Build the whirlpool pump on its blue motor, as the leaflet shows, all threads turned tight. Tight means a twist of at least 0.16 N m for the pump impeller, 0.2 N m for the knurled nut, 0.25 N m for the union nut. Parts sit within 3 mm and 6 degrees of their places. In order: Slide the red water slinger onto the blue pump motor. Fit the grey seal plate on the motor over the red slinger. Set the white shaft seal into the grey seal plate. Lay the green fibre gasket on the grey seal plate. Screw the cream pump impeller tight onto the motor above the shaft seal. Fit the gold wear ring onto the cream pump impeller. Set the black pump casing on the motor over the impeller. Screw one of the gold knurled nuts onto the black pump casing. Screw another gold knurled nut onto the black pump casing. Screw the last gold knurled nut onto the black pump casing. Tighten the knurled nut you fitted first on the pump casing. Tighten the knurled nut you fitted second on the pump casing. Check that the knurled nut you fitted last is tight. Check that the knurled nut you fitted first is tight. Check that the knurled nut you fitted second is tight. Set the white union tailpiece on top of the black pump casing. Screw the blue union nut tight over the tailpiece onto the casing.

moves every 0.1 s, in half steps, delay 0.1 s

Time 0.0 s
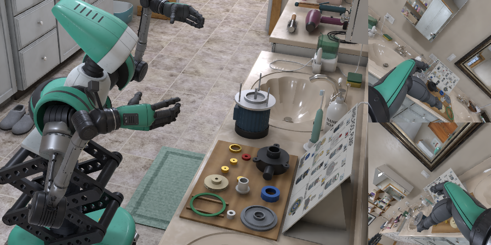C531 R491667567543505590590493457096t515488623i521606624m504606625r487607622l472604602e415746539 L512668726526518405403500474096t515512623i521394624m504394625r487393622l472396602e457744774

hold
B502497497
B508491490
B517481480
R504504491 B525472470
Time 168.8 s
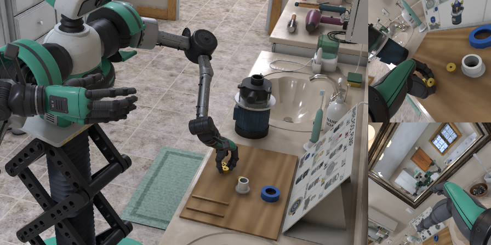C531 R472618490573504568568493427096t515488623i521606624m504606625r487607622l472604602e386694502 L549758615500600499421500439021t515470625i524435625m506435626r490460566l479461559e524674676

Li500504500m500500499
Li500505500
Lt500497499i500502499
Lt500490498i500503499m500503499r500500499l500500499
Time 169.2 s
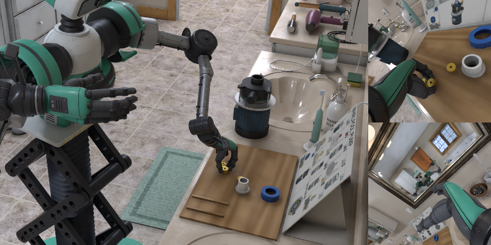C531 R472618490573504568568493427096t515488623i521606624m504606625r487607622l472604602e386694502 L549758615500600499421500439021t515472625i524438626m506435625r490460566l479461559e524674676

Lt501487497i499504499m500505499r500500497l501500497
Lt501488497i499506499
L500498500t501487497i499507498m500506498r500500497l501499497
L500490500t502486496i499508497m499508497r500500497l501500497
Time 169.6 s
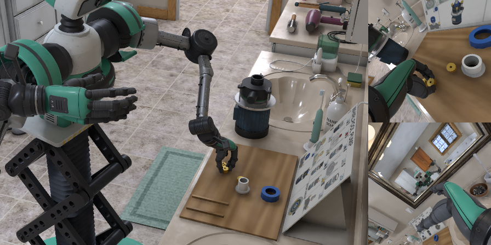C531 R472618490573504568568493427096t515488623i521606624m504606625r487607622l472604602e386694502 L549758615500600499421500439017t515469624i524438626m506435625r490460564l479461557e524674676

L500478500r500500497l500500498
L500460500t502485495r500500497l500500498e504478506
L500448500m500507497r500500497l500500498
L500448500
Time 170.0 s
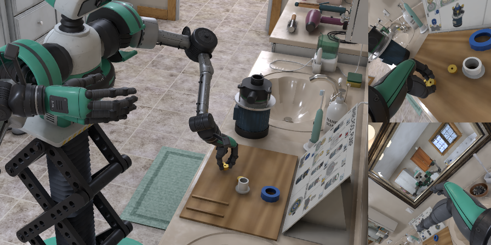C531 R472618490573504568568493427096t515488623i521606624m504606625r487607622l472604602e386694502 L549754615500600499421500439016t516469624i524439625m506436625r490460560l479461554e524672677

L500458500r500499498l500499498
L500478500
L500490500
Lr499499499l500499499
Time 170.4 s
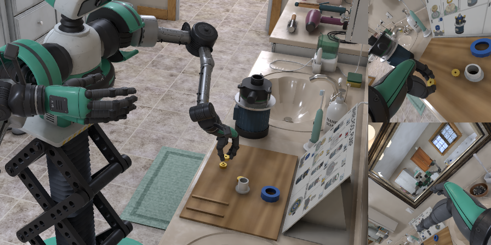C531 R472618490573504568568493427096t515488623i521606624m504606625r487607622l472604602e386694502 L549745614500600499421500439016t516469624i524439625m506436625r491460558l479460552e525669679

hold
L500496500
L501476503r500498499l500499500
L503454508
L511432529500506500500
